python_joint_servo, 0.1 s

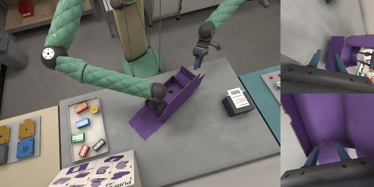R joints 63 52 -81 96 72 -80 -57, 777 -329 930, 0 -1 -100, 98 20 0, 55. L joints 66 42 -93 115 41 -50 103, 711 20 962, 43 -43 -79, 15 -83 53, 42. Torso joints 852. Base. Camera 1020 -511 1802, -39 16 -91, 53 84 -8
right.servo_j([1.108, 0.909, -1.419, 1.681, 1.254, -1.389, -0.991])
right.gripper.move(0.055)
left.servo_j([1.154, 0.731, -1.623, 2.011, 0.720, -0.872, 1.792])
left.gripper.move(0.042)
torso.move(0.852)
base.move(0.000, 0.000, 0.000)

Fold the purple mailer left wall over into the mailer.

right.servo_j([1.098, 0.907, -1.421, 1.676, 1.249, -1.373, -0.991])
right.gripper.move(0.056)
left.servo_j([1.072, 0.767, -1.589, 1.991, 0.653, -0.716, 1.810])
left.gripper.move(0.044)
base.move(0.000, 0.000, 0.001)
